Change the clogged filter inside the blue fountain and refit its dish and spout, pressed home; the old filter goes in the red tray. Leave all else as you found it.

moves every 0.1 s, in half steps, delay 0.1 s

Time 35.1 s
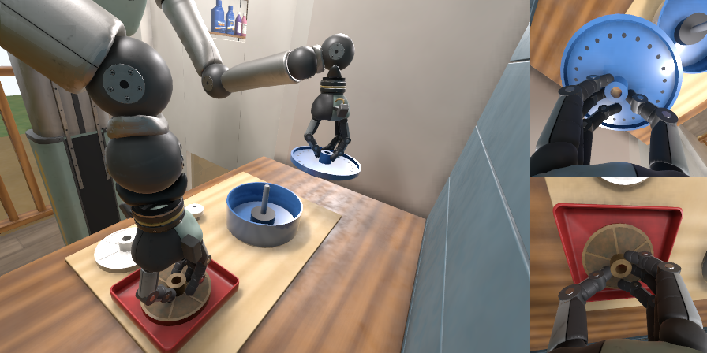C528 R476587314505599510549488587024t500482644i523518646m500524648r477504641e412470301 L547556397509599490400509501022t500517644i523484647m500478648r477499641e468527446

Rm500501499r500502500
Rt500498500i500502500m500502500r500503501
Rt500493500i500506500m500506500r500510502
Rt500487500i500512500m500509499r500519503
Rt500486501i500513501m500510500r500522504
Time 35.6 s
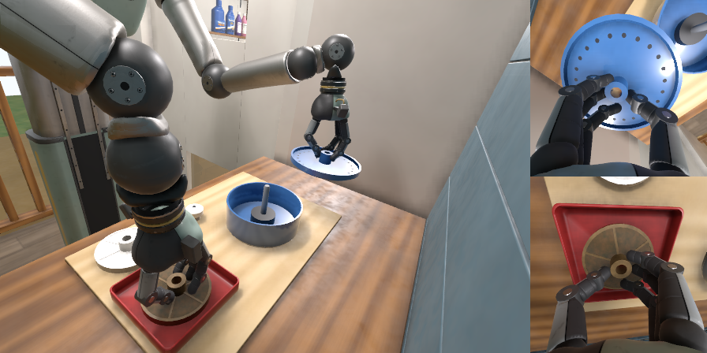C528 R476587314505599511549488587035t500476644i523524646m500529647r477514643e412470301 L547556397509599490400509501022t500517644i523484647m500478648r477499641e468527446

Rt500484501i500512501m500510500r500521503
Rt500485501m500506500
Rt500486501m500502500r500508501
Rt500489501m500499500
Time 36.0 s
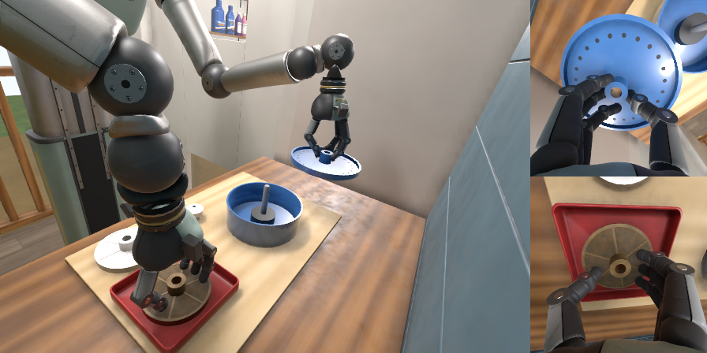C528 R476587314505599510549488587057t500463644i523535647m500538647r477534646e412470301 L547556397509599490400509501022t500517644i523484647m500478648r477499641e468527446

hold
R496504499t500494500
R496502499
R496500499t500497500
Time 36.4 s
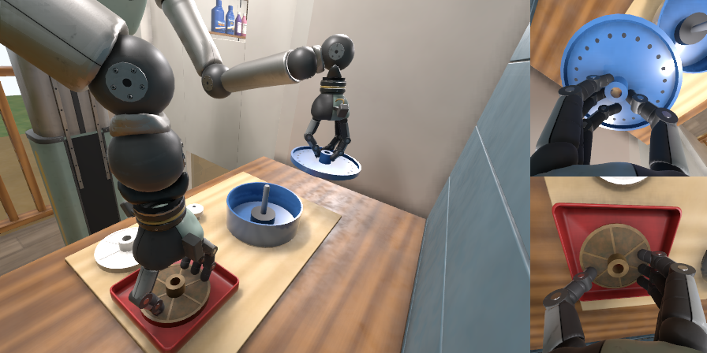C528 R476587314505599510549489587062t500457645i523535647m500536647r477535647e412470301 L547556397509599490400509501022t500517644i523484647m500478648r477499641e468527446

Rt500499501
R498496502t500501501
R498492502t500503501
R498476502t500505500
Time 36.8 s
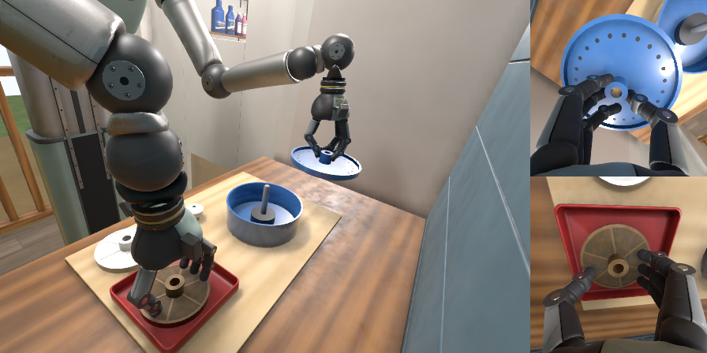C528 R476586313505599510549488587062t500457645i523535647m500536647r477535647e411469300 L547556397509599490400509501022t500517644i523484647m500478648r477499641e468527446

R497458504t500505500
R488450508
R479454516
R455468533498500502500
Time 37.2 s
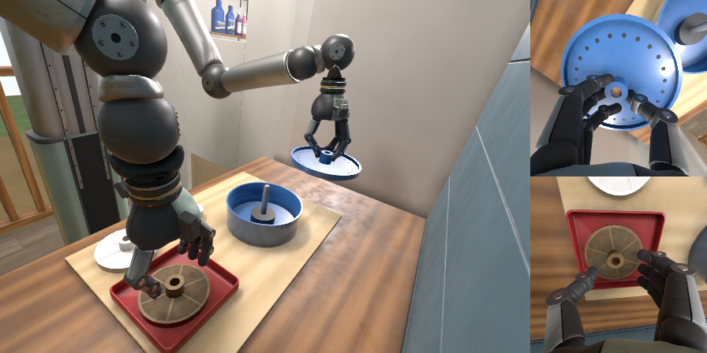C528 R474576315506599510549488587058t500461646i523535647m500536647r477535647e408464297 L547556397509599490400509501022t500517644i523484647m500478648r477499641e468527446

R434486551495500503500e471478482
R420502559495500503500
R418512562496500501500
R418520560498500502500
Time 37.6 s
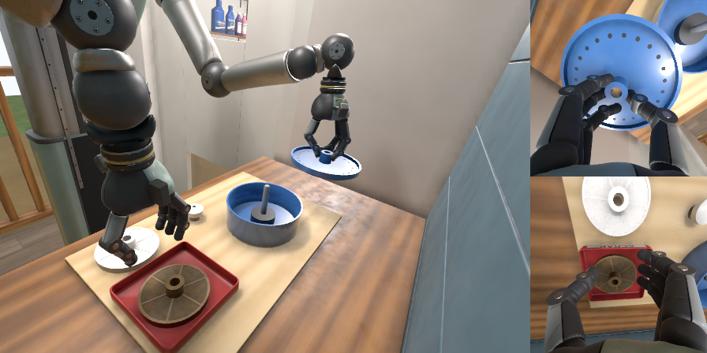C528 R458575327504600507549492587057t500461646i523535647m500536647r477535647e400462293 L547556397508599490400509501022t500517644i523484647m500478648r477499641e468526446

R425522556
R441520544500500502500
R460516531e496504497
R479510516
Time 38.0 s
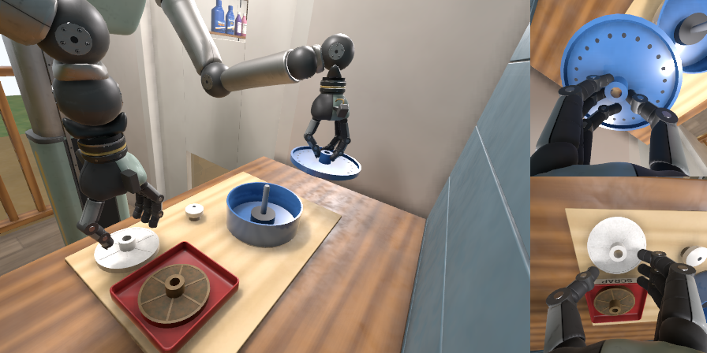C528 R446579336504600506549493587057t500461646i523535647m500536647r477535647e397465292 L547556397509599490400509501022t500517644i523484647m500478648r477499641e468527445

hold
hold
hold
R500516498t500501500i500499500m500499500r500499500
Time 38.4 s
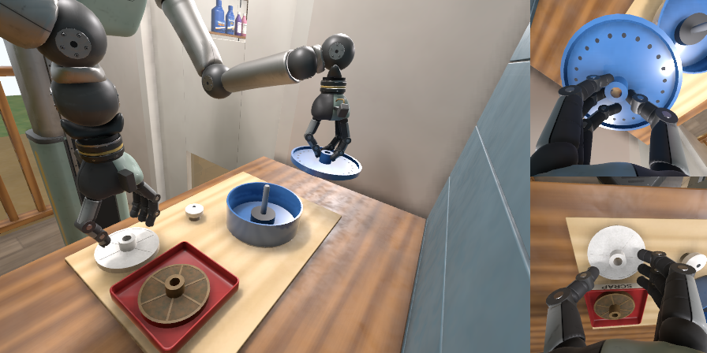C528 R445579336503600506549493587057t500461646i523535647m500536647r477535647e397465292 L547556397509599490400509501022t500517644i523484647m500478648r477499641e469527446

R503530496t500505500i500495500m500495500r500495500
R501538496t500508500i500492500m500492500r500492500
R500536498t500511500i500489500m500489500r500489500
R498522502t500512500i500488500m500489500r500489500
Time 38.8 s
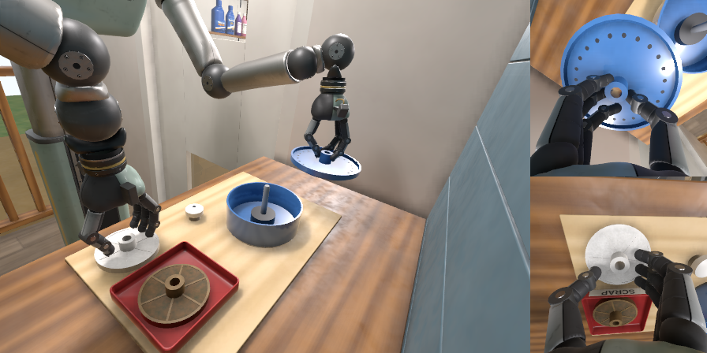C528 R445586335503600506549493587044t500468646i523528647m500529647r477528647e398469293 L547556397509599490400509501022t500517644i523484647m500478648r477499641e469527446

R498508502t500513500i500488500m500488500r500488500
R498502502t500513499i500488499m500488499r500488499 Lt500478490i500519491m500524490
R498502502t500512499i500494499m500500499r500494499
Rt500501499i500494500r500495500
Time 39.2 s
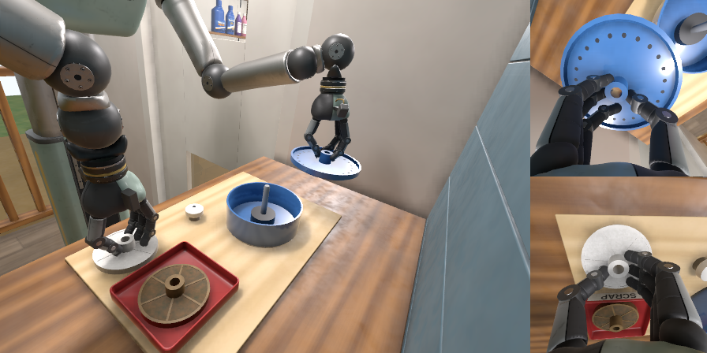C528 R445587336503600506549493587024t500479646i523515647m500521647r477515646e398470293 L547556397509599490400509501022t500518644i523485646m500478647r477499641e469527446

Rt500506497i500498499m500494498r500498499
Rt500515494i500492497m500485497r500493498
R500498502t500521490i500489495m500483495r500491496
R498484502t500520491i500490496
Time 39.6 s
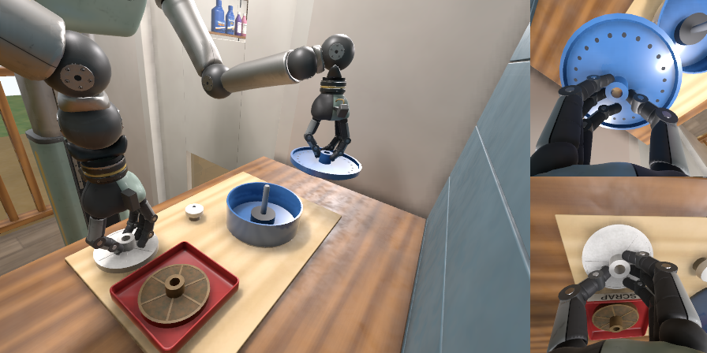C528 R445587336503600506549493587021t500482644i523514646m500521647r477509644e398470293 L547556397509599490400509501022t500518645i523485646m500478647r477499641e469527446

R498464502m500484495
R500436502t500518492i500490496r500499500
R500412502e488442490
R509402508t500519492i500489496m500482494r500499500
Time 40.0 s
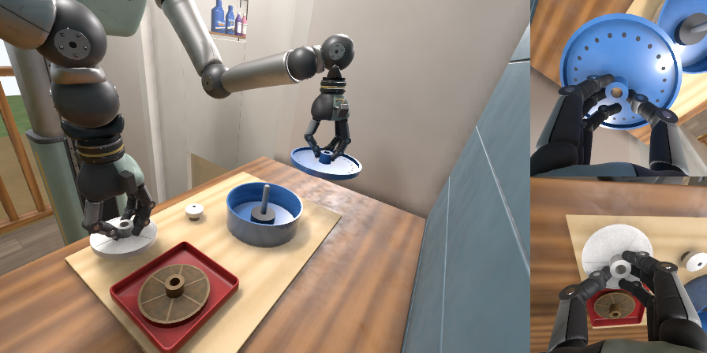C528 R446574336504600506549493587021t500483644i523514646m500521647r477506643e396462291 L547556397509599490400509501022t500518645i523485646m500478647r477499641e469527446

R524404514t500522490i500487495m500481493r500498499
R548424525t500524488i500486494m500479492r500496498
R571446537t500525487i500485493m500478492
R586470544t500525488e579480545
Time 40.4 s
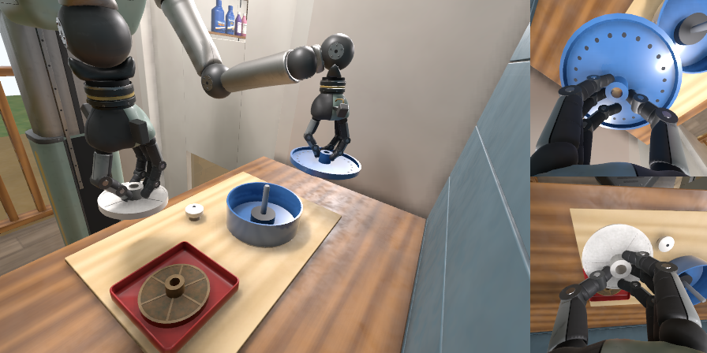C528 R456557341504600506549493587020t500484644i523514646m500521647r477503641e402453294 L547556397509599490400509501022t500518645i523485646m500479647r477499641e469527446

R591488545e584490554
R593496545e579500557 Lt500476489i500517492
R593500547e578506563
R591500545e572506564
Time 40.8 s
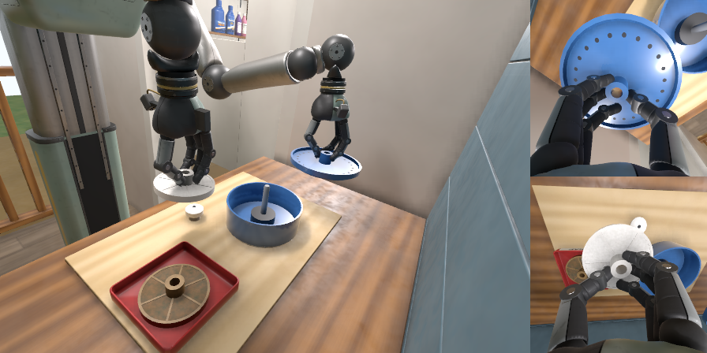C528 R476555351503600506549493587020t500484644i523514646m500522647r477502641e420452307 L547556397509599490400509501022t500518645i523485646m500478647r477499641e469527446

R591500547e570504574
R591502547
R591498545498500498500
R590500543
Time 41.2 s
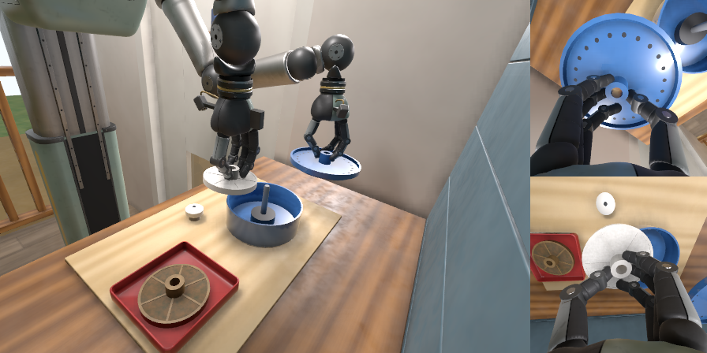C528 R497555361503600506549493587020t500484644i523514646m500522647r477502641e435454324 L547556397509599490400509501022t500518645i523485646m500478647r477499641e468527446

R584506540
R562510529
R535514519
R513510504
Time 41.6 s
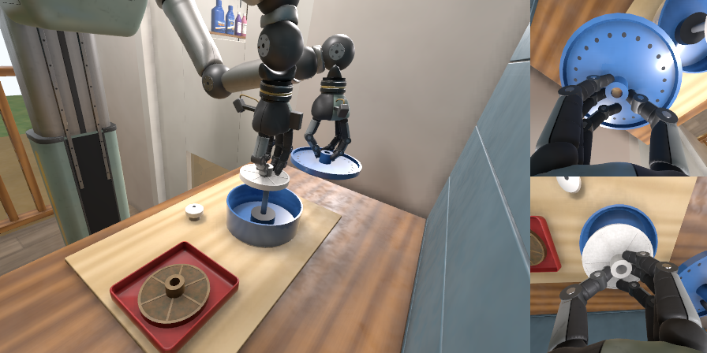C528 R511557368503600506549493587020t500484644i523514646m500522647r477502641e443458341 L547556397509599490400509501022t500518645i523485646m500478647r477499641e468527446

Rt500523489i500484493m500477491
hold
hold
R496506499505500497500
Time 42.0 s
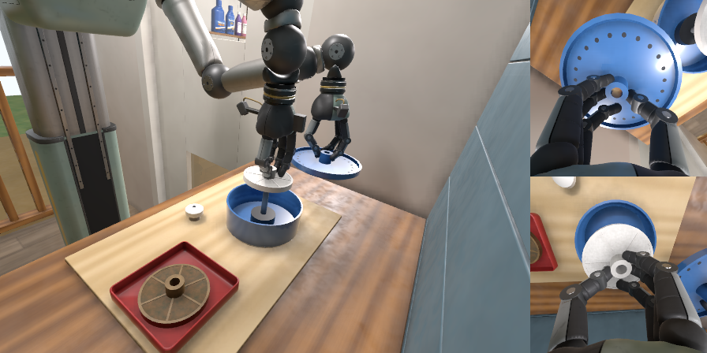C528 R511558368503600506549493587020t500484644i523514646m500522647r477502641e443458341 L547556397509599490400509501022t500518645i523485646m500478647r477499641e468527446

R496514497507500493500
R495520495507500495500
R495522495505500497500
R496528499
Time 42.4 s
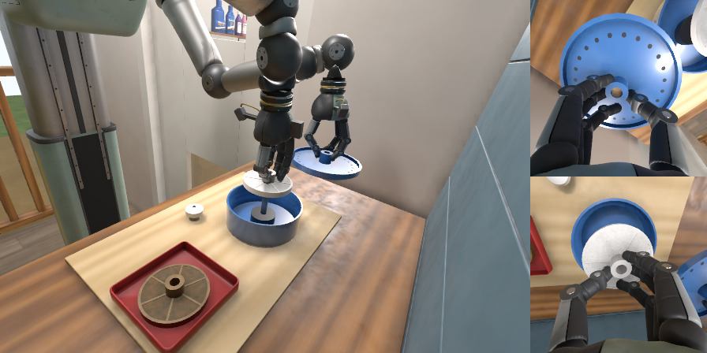C528 R511562367506599511549488586020t500484644i523514646m500522647r477502641e441461337 L547556397509599490400509501022t500518645i523485646m500478647r477499641e468527446

R498534502
R498542500
R496554499
R498562500
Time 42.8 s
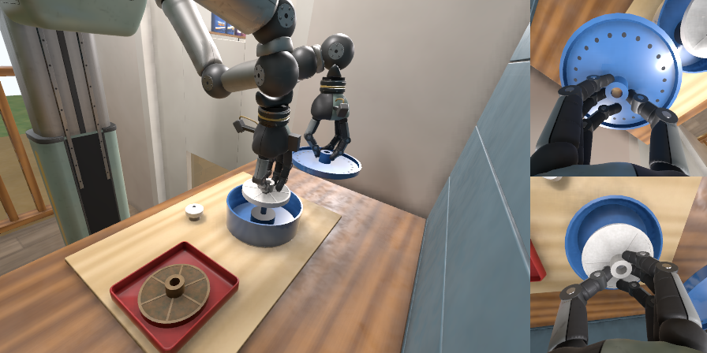C528 R511570367507599511549487586020t500484644i523514646m500522647r477502641e442467338 L547556397509599490400509501022t500518645i523485646m500478647r477499641e468527446

R498562498
R498552498
R498538500498500500500
R496528499
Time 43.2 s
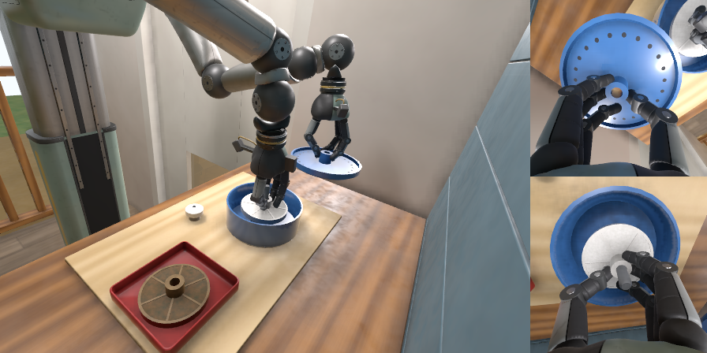C528 R511580367506599511549487586020t500484644i523514646m500522647r477502641e442473342 L547556397509599490400509501022t500518645i523485646m500478647r477499641e468527446

R498522498
R498516498
hold
hold
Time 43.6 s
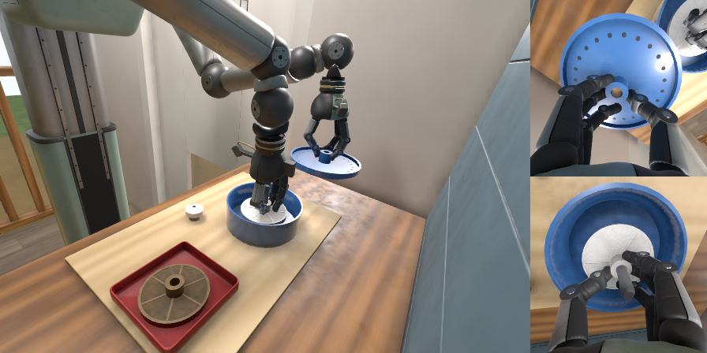C528 R511581367506599511549487586020t500484644i523514646m500522647r477502641e442474343 L547556397509599490400509501022t500518645i523485646m500478647r477499641e468527446

Rt500522490m500476490
Rt500517493i500487495m500482493
R498512498t500506498i500496499m500494499
R498510498t500499500i500500501m500500501
R498506500i500501500r500501500
R498504500t500499500m500500499r500502500
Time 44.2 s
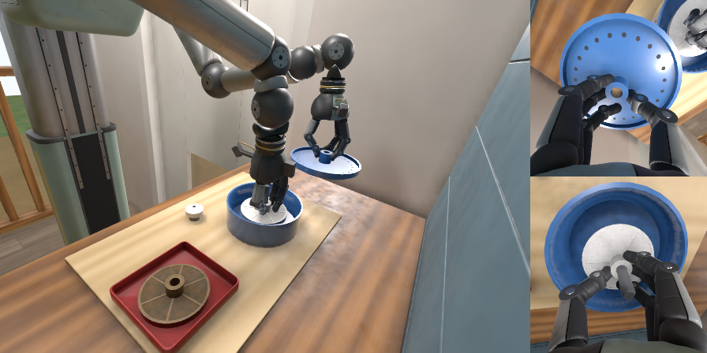C528 R511581367506599511549488587023t500483644i523516646m500523648r477502641e442475343 L547556397509599490400509501022t500518645i523485646m500478647r477499641e469527445

R498500500t500499500i500500499m500500499
R498496500t500497500i500502499m500503499r500504500
R498490500500500500500t500492501i500508500m500506500r500512503e502486500
R496480499t500486501i500513500m500509499r500520504
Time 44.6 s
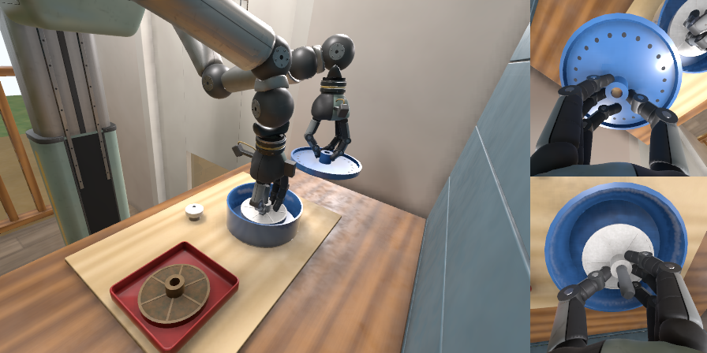C528 R511580367506599511549488586029t500480644i523519646m500526647r477507642e442473343 L547556397509599490400509501022t500518645i523485646m500478647r477499641e468527446

R496460499t500486501i500515501m500509500r500522505
R496442499t500487501i500512501m500510500r500520503
R496432501t500488500i500511500m500510500r500517501
R490434500t500488500i500510500m500510500r500515500
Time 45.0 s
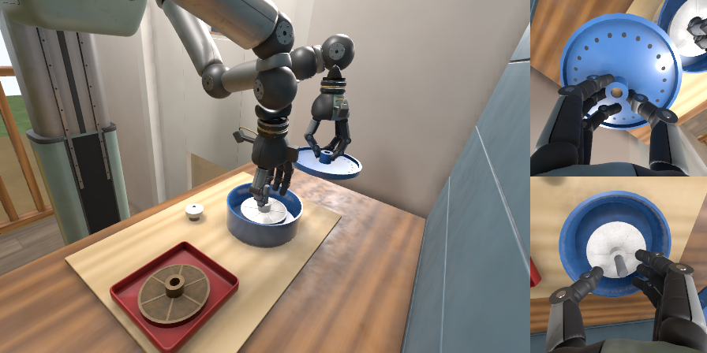C528 R511569367506599511549488587055t500465645i523535647m500538647r477532646e442465338 L547556397509599490400509501022t500518645i523485646m500478647r477499641e468527446

R471444501t500492500r500510500
R451464501500496500500m500503500
R435494500498484502500m500499500e480480456 L492498497
R427518501498474502500e480486462 L485498491
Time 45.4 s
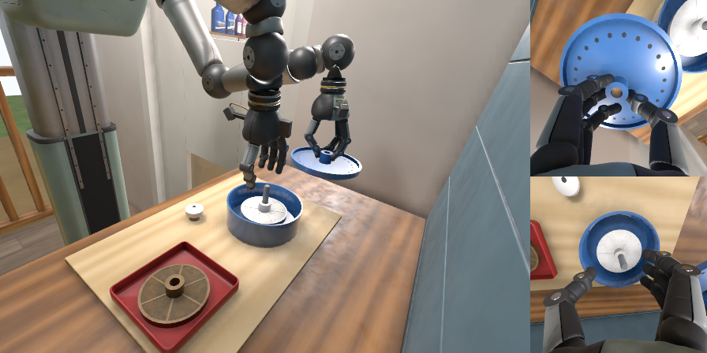C528 R502561367506599510544488589068t500457645i523542647m500543647r477541646e438459329 L547556397509599490400509501022t500518645i523485646m500478647r477499641e468527446

R429532501496468501500e485498469 L465500479
R435536500496464501500 L446502464498500500500
R437540501496462501500 L426504450
R439538501496464501500 L419500443i500516493
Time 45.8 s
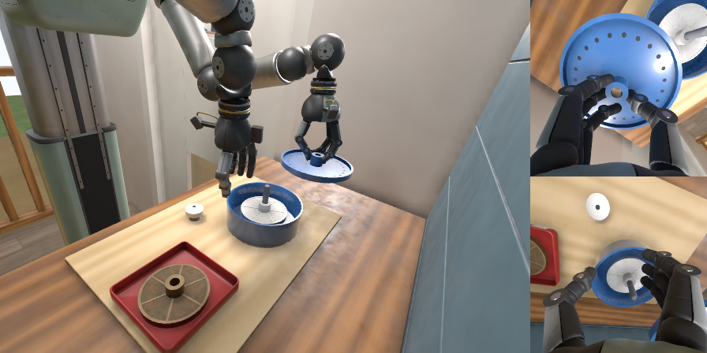C528 R488568367503600508519492598068t500457645i523542647m500542647r477541646e434459323 L536556390509599489400509501022t500518645i523485646m500478647r477499641e463530445

R439538501496464501500 L413502442
R441536501496464501500 L415502444
R443536502496464501500 L417504444
R447536503496468501500 L422502447
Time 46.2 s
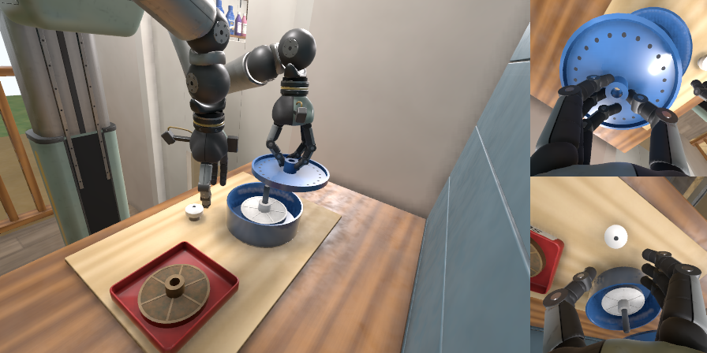C528 R476576367500600505492495600068t500457645i523542647m500542647r477541646e432461320 L518557377509599489400509501022t500518645i523485646m500478647r477499641e457533444

R457528500498474502500 L440502461498500502500
R471518501498484502500e502498502 L462502477
R486508501498492500500 L482500489
hold
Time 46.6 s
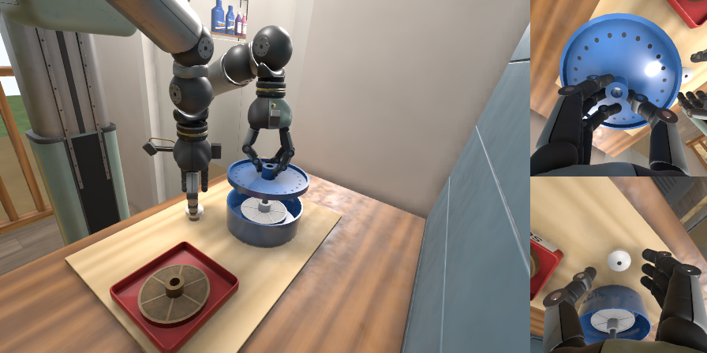C528 R469580367499600503478497598068t500457645i523542647m500542647r477541646e432462320 L509557370508599488400508501022t500518645i523485646m500478647r477499641e455534443

hold
hold
hold
hold
R498518502t500503500i500497500m500497500r500496500 L498506502504500501500
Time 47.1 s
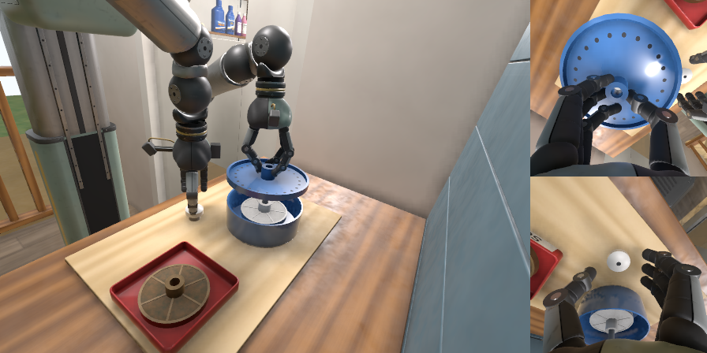C528 R469580367499600503478497598068t500457645i523542647m500542647r477541646e432462320 L509557370508599488400508501022t500518645i523485646m500478647r477499641e455534443

R498532502t500505500i500495500m500495500r500495500 L500516500508500503500
R498538502i500495500m500495500r500495500 L500522500
R500536500t500505500i500495500m500495500r500495500e499532504 L498522500
R498524502t500505500i500495500m500495500r500495500e496528499 L496524501500500500500
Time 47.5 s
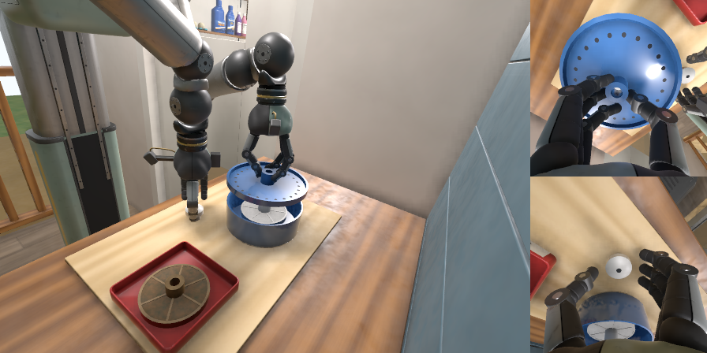C528 R469587368499600503478497597058t500461645i523537647m500537647r477536646e432468321 L509562370506599492400506501022t500518645i523485646m500478647r477499641e455533442

R498510502t500505500i500495500m500495500r500495500e493520495 L498528502
Rt500505500i500495500m500495500r500495500 L498536502500500502500
Rt500505500i500495500m500494500r500495500 L495544503
Rt500505500i500495500m500494500r500495500 L495544503
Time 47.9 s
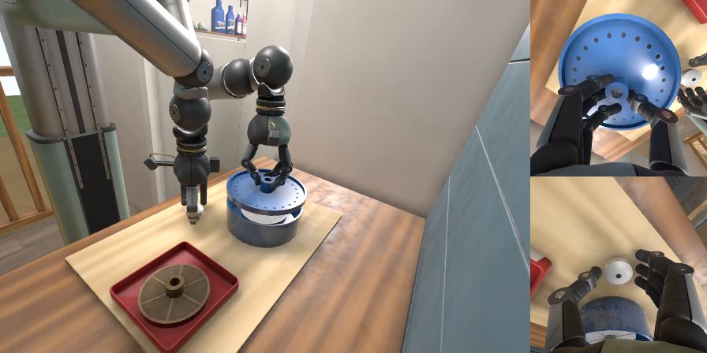C528 R469588368499600503478497598047t500467645i523531647m500531647r477530647e431470321 L509568370506599491400506501022t500518645i523485646m500478647r477499641e452534442

Rt500505500i500495500m500494500r500495500 L495536503
Rt500506500i500495500m500494500r500495500 L496528501
Rt500506500i500495500m500494500r500495500 L495524503
Rt500500499i500495500m500499499r500495500 L495518503
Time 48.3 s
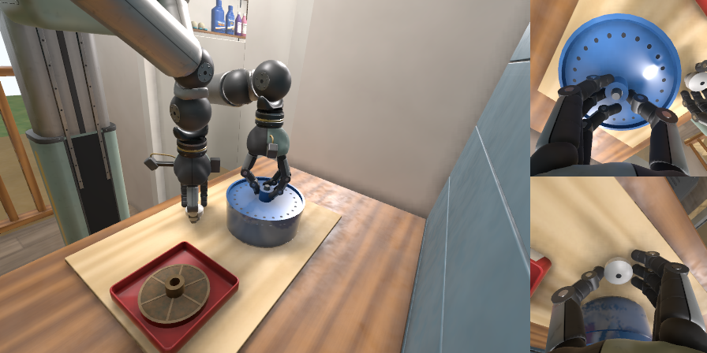C528 R469588368499600503478497598038t500471645i523525647m500527648r477525647e431470321 L509572370506599491400506501022t500518645i523485646m500478647r477499641e451535442

Ri500495500r500495500
Rt500500499i500495500r500495500
Ri500495500r500495500
Rt500500501i500495500r500495500
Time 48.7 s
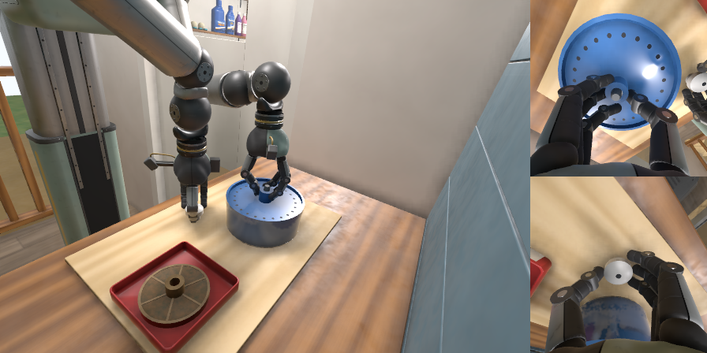C528 R469588368499600503478497598040t500470645i523519647m500527647r477519647e431470321 L509573370506599491400506501022t500518645i523485646m500478647r477499641e451535442

Ri500495500m500499500r500495500
Ri500495500r500495500
Rt500501500i500495500r500495500
Rt500501499i500495500r500500499
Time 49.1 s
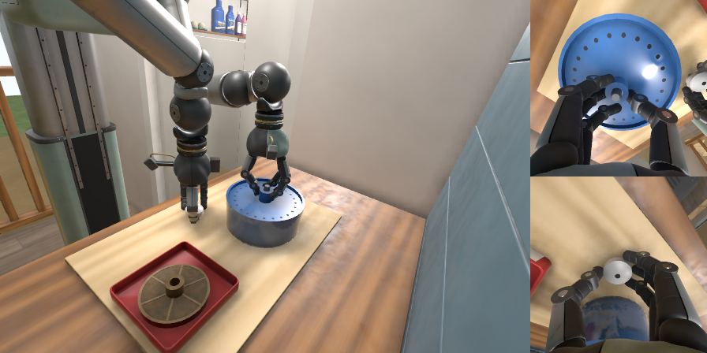C528 R469588368499600503478497598040t500469646i523514647m500527647r477515647e431470321 L509573370506599491400506501022t500518645i523485646m500478647r477499641e451535442

Ri500495500r500501499
Ri500494499
R500500500t500507498i500497498m500497499r500495499
Rt500519495i500493496m500492498r500490497
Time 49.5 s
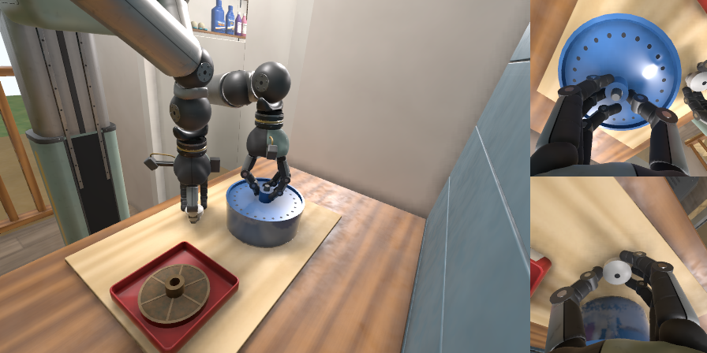C528 R469588368499600503478497598040t500469645i523510647m500526646r477515646e431470321 L509573370506599491400506501022t500518645i523485646m500478647r477499641e451535442

Rt500520494i500493496m500491498r500490497
R500502502t500520494i500491497m500490498r500490497
Rt500520493i500490496m500489497r500489496
Rt500526490i500487494m500486496r500486494 Lt500487495i500508497m500512496
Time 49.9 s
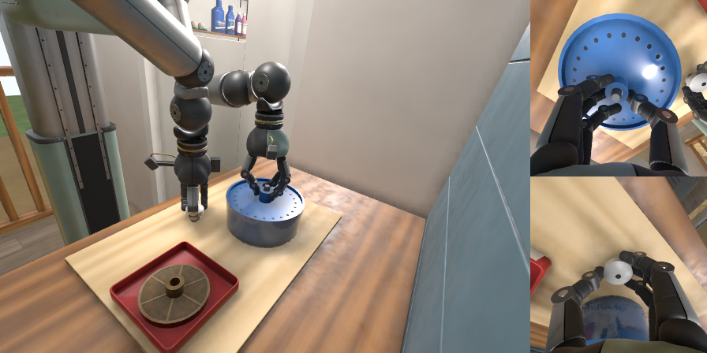C528 R469588368499600503478497598036t500472644i523510646m500526646r477514646e432470321 L509573370506599491400506501022t500518645i523484646m500478647r477499641e451535442

Rt500527490i500487494m500485496r500485494 Lt500499500i500501500m500501500
Rt500528489i500486494m500484495 L496508501t500501500i500499500m500499500r500499500
L498506502
R500500500 L497502504t500501500r500498500
R498498500 L497498504t500501500i500499500m500500499
R502484500 L497492504t500505500i500496500m500496500r500494501
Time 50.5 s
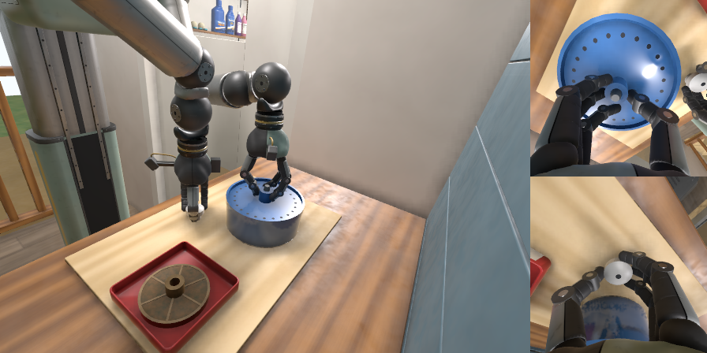C528 R469588368499600503478497598035t500472644i523509646m500525646r477514646e432470321 L509573370506599492400506501026t500520645i523482646m500476647r477498641e451535442

R510464502 L498486502t500510500i500491500m500492500r500483504
R522442504r500484493 L498472502t500511500i500486500m500490500r500477505
R538426503 L499456504t500512500i500487500m500490500r500477504
R556420504 L514450513t500512500i500489500m500490500r500480502
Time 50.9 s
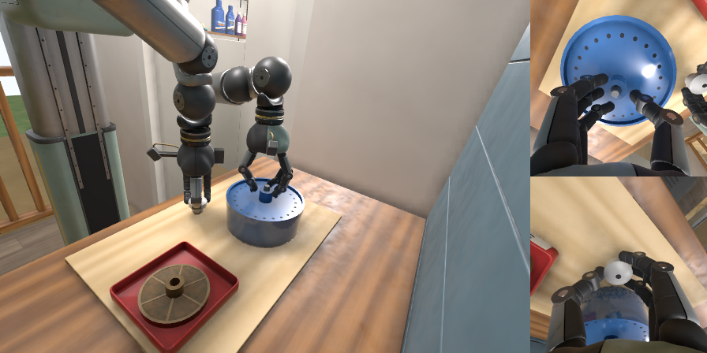C528 R473578368500600503478497598035t500472644i523509646m500525646r477513646e432463321 L509568370506600492400506501044t500529645i523471647m500467647r477480645e453534442

R566424504 L539462529t500512500i500490500m500490500r500484501
R575436503 L561474546498500498500r500489500
R586448505 L575484556496500497500m500497500r500493500
R592462507e537478568 L580490561
